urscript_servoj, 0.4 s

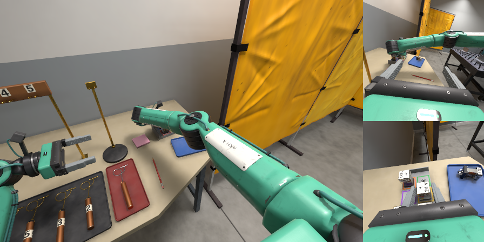R joints 80 2 -109 27 -130 95 113, 817 -286 67, 9 -84 -54, -99 -13 3, 41. L joints 29 21 -12 104 -79 71 -48, 592 92 231, 12 -99 -7, -99 -12 3, 110. Torso joints 603. Camera 136 -35 609, 73 -33 -59, -41 -91 0
servoj([1.4025, 0.0327, -1.9036, 0.4749, -2.2746, 1.6632, 1.9737]) # right
rq_move(159) # right
servoj([0.5027, 0.3748, -0.2079, 1.8118, -1.3817, 1.2415, -0.8410]) # left
rq_move(0) # left
set_torso([0.603])

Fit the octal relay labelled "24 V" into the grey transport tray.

servoj([1.4382, 0.0529, -1.8978, 0.5414, -2.2685, 1.7058, 1.9863]) # right
servoj([0.5020, 0.3753, -0.2076, 1.8134, -1.3815, 1.2413, -0.8406]) # left
